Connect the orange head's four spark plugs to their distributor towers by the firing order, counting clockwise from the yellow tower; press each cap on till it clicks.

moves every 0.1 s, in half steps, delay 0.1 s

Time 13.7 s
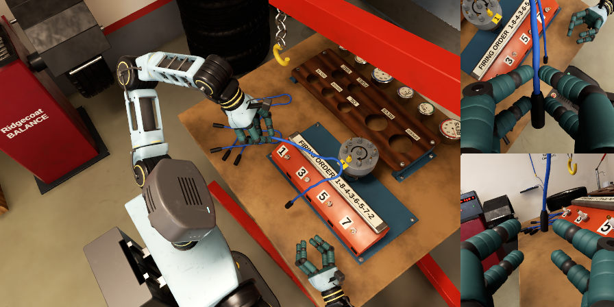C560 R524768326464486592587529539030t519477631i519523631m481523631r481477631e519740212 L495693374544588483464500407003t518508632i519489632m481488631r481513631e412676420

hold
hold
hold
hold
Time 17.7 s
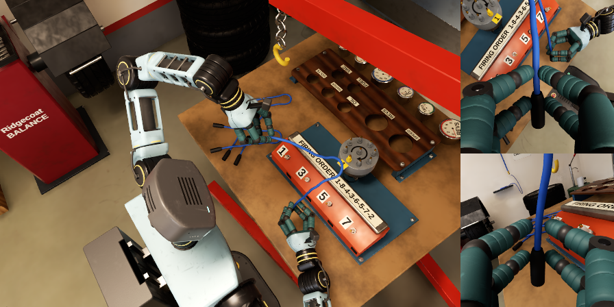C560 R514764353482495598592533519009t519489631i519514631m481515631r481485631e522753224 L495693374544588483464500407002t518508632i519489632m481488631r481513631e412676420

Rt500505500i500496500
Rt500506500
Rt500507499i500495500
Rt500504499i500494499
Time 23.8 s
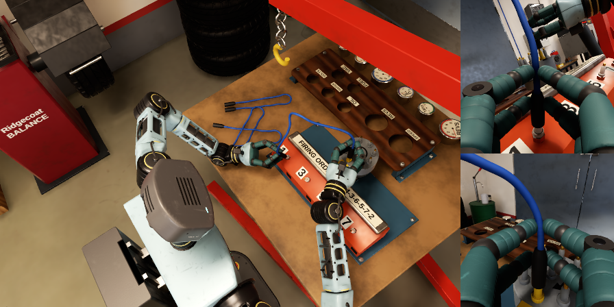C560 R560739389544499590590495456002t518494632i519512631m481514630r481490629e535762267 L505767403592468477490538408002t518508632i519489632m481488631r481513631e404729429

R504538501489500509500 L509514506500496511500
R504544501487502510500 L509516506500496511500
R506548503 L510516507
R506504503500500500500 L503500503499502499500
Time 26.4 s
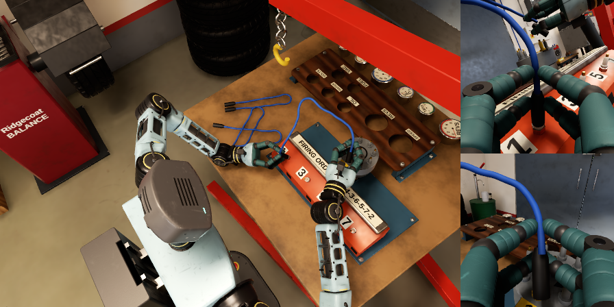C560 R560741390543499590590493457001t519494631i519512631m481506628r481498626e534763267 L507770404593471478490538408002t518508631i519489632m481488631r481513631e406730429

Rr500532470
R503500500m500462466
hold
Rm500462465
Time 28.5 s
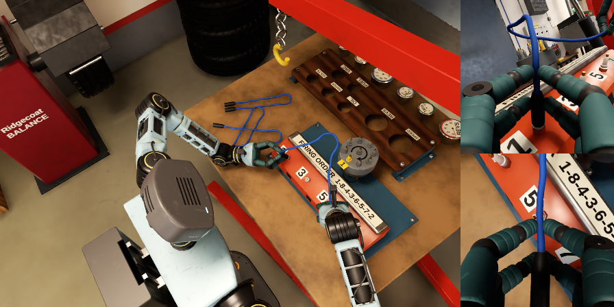C560 R541767349503587550600494504001t519494631i519512631m481507629r481498626e548733247 L507770404594472478490538408002t518508631i519489632m481488631r481513631e405729429

R468582433438464498500e509502537
R472580443446468495500e508504535
R476578450455470495500
R484572462463476495500
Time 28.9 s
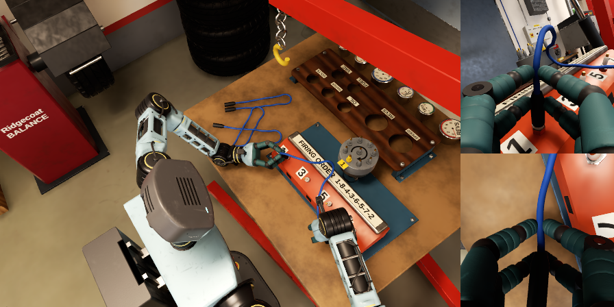C560 R536781337498598518597498525001t519494631i519512631m481507629r481498626e549734252 L507770404594472478490538408002t518508632i519489632m481488631r481513631e405730429

R488566472473482496500
R491558483482488496500
R494550489489492497500
R497538494
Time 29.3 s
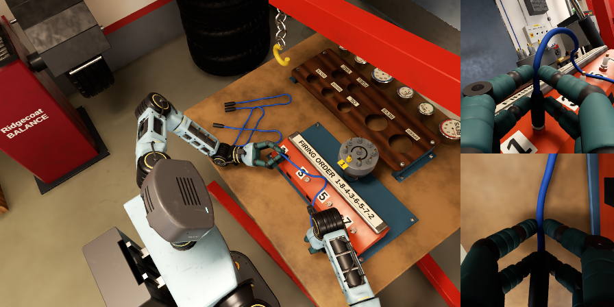C560 R533792332499600502593500536001t519494631i519512631m481507629r481498626e549737256 L507770404594472478490538408002t518508632i519489632m481488631r481513631e405730429

R500528497t500535473i500454459m500462466r500532471
R500516500500498500500t500525482i500463472m500471478r500523482
R500508500t500502495i500487492m500494495r500500498
Rt500485499i500509499m500514502r500481504
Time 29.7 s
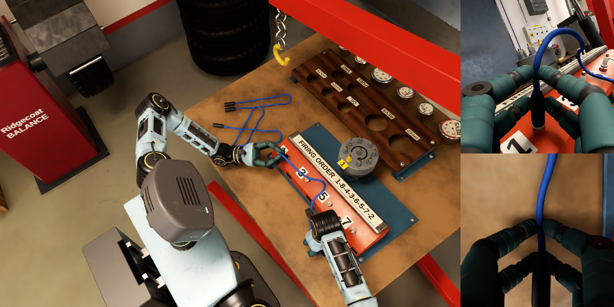C560 R533796332499600500593501537001t518494631i519511631m481507628r481497626e549739257 L507770404594472478490538408002t518508632i519489632m481488631r481513631e405730429

Rt500483501i500513501m500516503r500480505
Rt500483501i500516502
Rt500493501i500508502
Rt500499500
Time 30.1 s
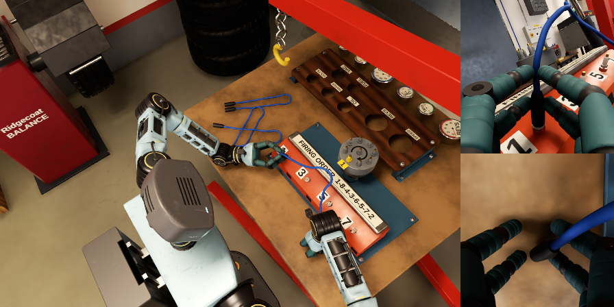C560 R533796332499600500593501537031t518476631i519523631m481521631r481479631e549739257 L507770404594472478490538408002t518508631i519489632m481488631r481513631e405730429

Ri500499500
hold
Rt500501500
hold
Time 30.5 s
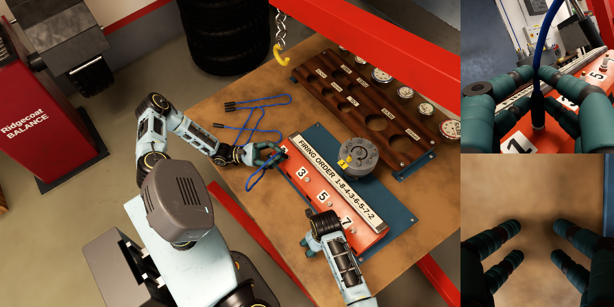C560 R533796332499600500593501537031t518476631i519523631m481523631r481477631e549739257 L507770404593472478490538408002t518508631i519489632m481488631r481513631e405730429

hold
hold
hold
R501502501
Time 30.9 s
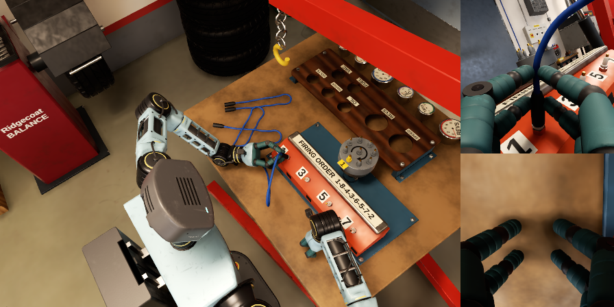C560 R533796332499600500593501537030t518477631i519523631m481523631r481477631e549739257 L507770404593472478490538408002t518508631i519489632m481488631r481513631e405730429

hold
R501502501
hold
hold
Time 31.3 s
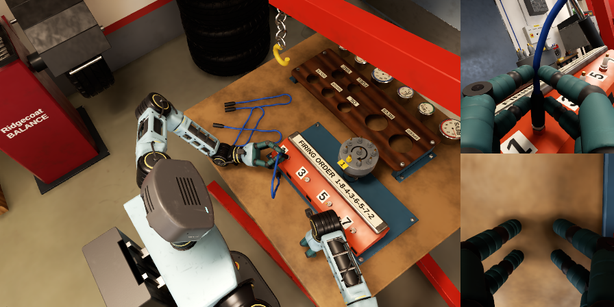C560 R533797332499600500593501537030t518477631i519523631m481523631r481477631e549739257 L507770404593472478490538408002t518508631i519489632m481488631r481513631e405730429

hold
hold
hold
hold
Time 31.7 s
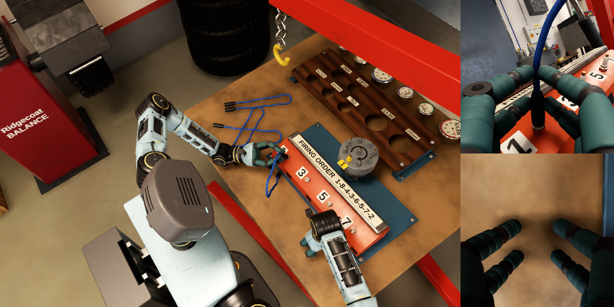C560 R533797332499600500593501537030t518477631i519523631m481523631r481477631e549739257 L507770404593472478490538408002t518508631i519489632m481488631r481513631e405730429

hold
hold
L500496500
L497490497
L494484494500500500500
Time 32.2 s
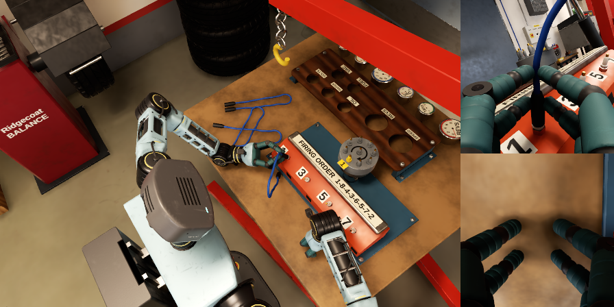C560 R533797332499600500593501537030t518477631i519523631m481523631r481477631e549739257 L507770404594472478490538408002t518508631i519489632m481488631r481513631e405730429

L490478493499502496500
L487472490500504489500
R496498496 L483468489500506483500
L481468488500506480500
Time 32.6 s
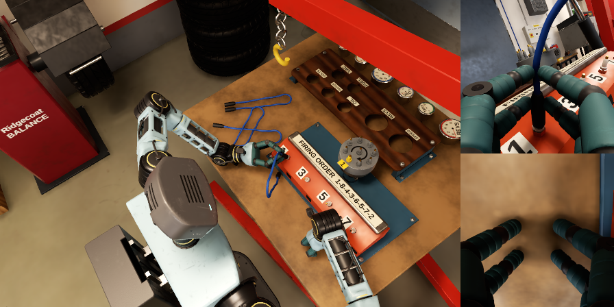C560 R534797332499600500593501537030t518477631i519523631m481523631r481477631e549739257 L506768404593471478490537408002t518508631i519489632m481488631r481513631e403729429

L481474490498506482500
L484472490498506484500
L484468490498504490500
L487474490500502494500
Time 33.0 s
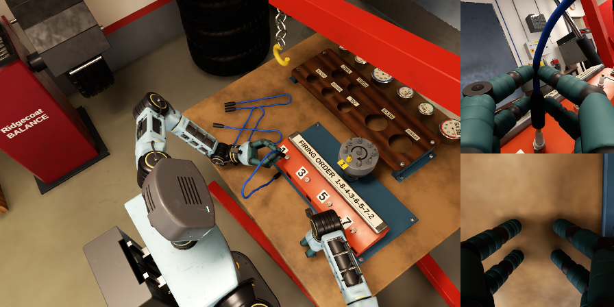C560 R533797332499600500593501537030t518477631i519523631m481523631r481477631e549739257 L503763402589461475491538408002t518508631i519489632m481488631r481513631e403729429

hold
hold
hold
hold
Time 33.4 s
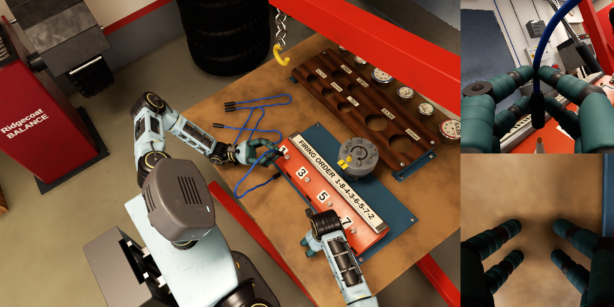C560 R533797332499600500593501537030t518477631i519523631m481523631r481477631e549739257 L501760401587459474491538408002t518508631i519489632m481488631r481513631e401728429

hold
hold
L500480497
L501460499500502503500
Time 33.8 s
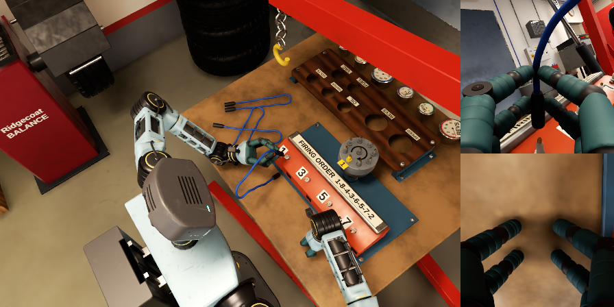C560 R533797332499600500593501537030t518477631i519523631m481523631r481477631e549739257 L501760401587459474491538408002t518508631i519489632m481488631r481513631e401728429

L510432498503504508500
L518414498503506517500
L538396489503508534500
L553386479502508552500
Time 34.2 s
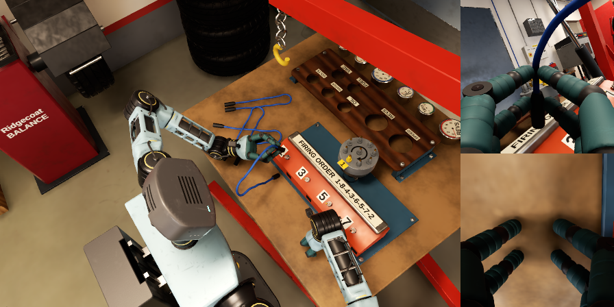C560 R533797332499600500593501537030t518477631i519523631m481523631r481477631e549739257 L503751401589463472487539409002t518508631i519489632m481488631r481513631e395723428

R501496501507506501500 L559384465500506566500
R504492507517514503500 L554390455497500572500
R506486514535526506500 L541400448494496569500
R509480520551534510500 L529410444493494565500
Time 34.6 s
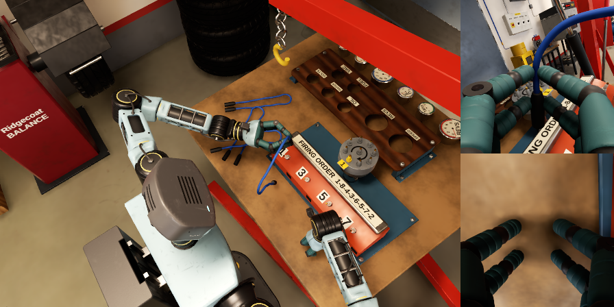C560 R534796333499600504594500534030t518477631i519523631m481523631r481477631e548739256 L513732397595495468472532410002t518508631i519489632m481488631r481513631e387717425

R512476520561538512500 L516420446494494558500
R512474517567538512500 L509428450495494554500
R512472511571534510500 L503434456495494548500
R510470507574530510500 L499436458495494545500e570446517
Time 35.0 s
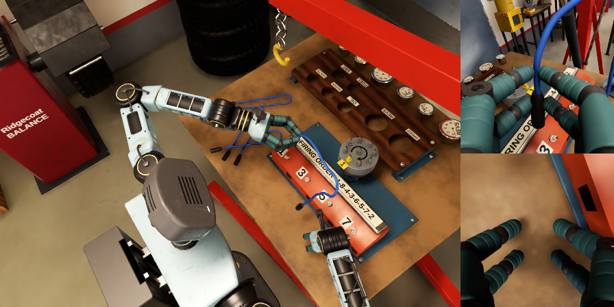C560 R535793337497594535599498514030t518477631i519523631m481523631r481477631e545738242 L517719388592528472466517407002t518508631i519489632m481488631r481513631e395711428

R509470503574526510500 L494440461497496544500e565438510
R506470497574522510500 L489440462498496542500e565436504
R501468490574516510500 L484442465498498542500
R498466484575510511500 L477444466499498541500
